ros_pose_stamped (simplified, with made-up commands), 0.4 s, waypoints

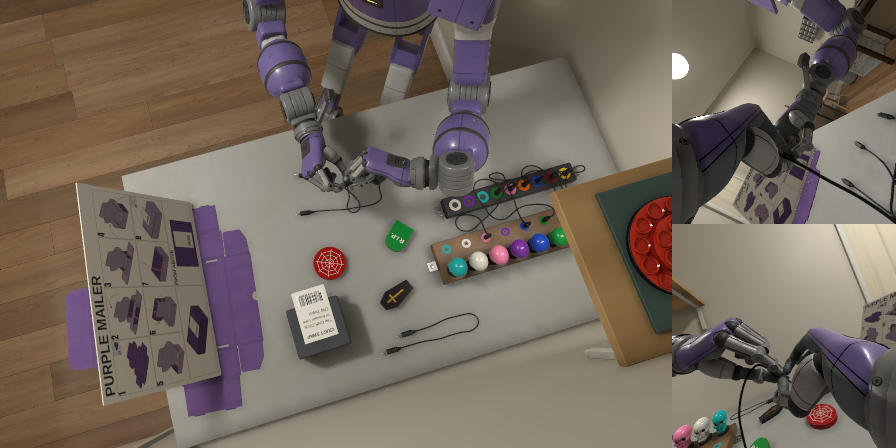R 437 112 167, 27 90 -34, 86 -6 51, 1, tips 18 34 107, 19 56 108, 6 45 63, -10 44 56. L 425 115 183, 50 -52 -69, 17 84 -51, 0, tips 15 -35 124, 17 -55 125, 7 -44 64, -10 -42 56. Base. Camera 746 213 1181, -22 -9 -97, -40 92 1
right_pose: {position: {x: 0.4371, y: 0.1118, z: 0.1668}, orientation: {x: -0.488, y: -0.655, z: -0.541, w: 0.200}}
right_gripper: {position: 0.0009}
right_thumb: {thumb_x: 0.0183, thumb_y: 0.0344, thumb_z: 0.1070}
right_index: {index_x: 0.0185, index_y: 0.0558, index_z: 0.1083}
right_middle: {middle_x: 0.0062, middle_y: 0.0448, middle_z: 0.0631}
right_ring: {ring_x: -0.0099, ring_y: 0.0436, ring_z: 0.0559}
left_pose: {position: {x: 0.4253, y: 0.1153, z: 0.1831}, orientation: {x: 0.008, y: 0.919, z: -0.280, w: 0.276}}
left_gripper: {position: 0.0000}
left_thumb: {thumb_x: 0.0149, thumb_y: -0.0354, thumb_z: 0.1241}
left_index: {index_x: 0.0170, index_y: -0.0551, index_z: 0.1252}
left_middle: {middle_x: 0.0068, middle_y: -0.0445, middle_z: 0.0635}
left_ring: {ring_x: -0.0098, ring_y: -0.0421, ring_z: 0.0562}
base: {forward: 0.0000, left: 0.0000, turn_left: 0.000}

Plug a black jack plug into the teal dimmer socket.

right_pose: {position: {x: 0.4372, y: 0.1117, z: 0.1666}, orientation: {x: -0.489, y: -0.655, z: -0.540, w: 0.200}}
right_gripper: {position: 0.0107}
right_thumb: {thumb_x: 0.0183, thumb_y: 0.0264, thumb_z: 0.1079}
right_index: {index_x: 0.0173, index_y: 0.0653, index_z: 0.1083}
right_middle: {middle_x: 0.0062, middle_y: 0.0438, middle_z: 0.0671}
right_ring: {ring_x: -0.0099, ring_y: 0.0416, ring_z: 0.0599}
left_pose: {position: {x: 0.4252, y: 0.1151, z: 0.1833}, orientation: {x: 0.008, y: 0.919, z: -0.281, w: 0.276}}
left_gripper: {position: 0.0004}
left_thumb: {thumb_x: 0.0171, thumb_y: -0.0532, thumb_z: 0.1177}
left_index: {index_x: 0.0193, index_y: -0.0383, index_z: 0.1180}
left_middle: {middle_x: 0.0068, middle_y: -0.0444, middle_z: 0.0634}
left_ring: {ring_x: -0.0098, ring_y: -0.0414, ring_z: 0.0565}
base: {forward: -0.0001, left: 0.0001, turn_left: 0.000}
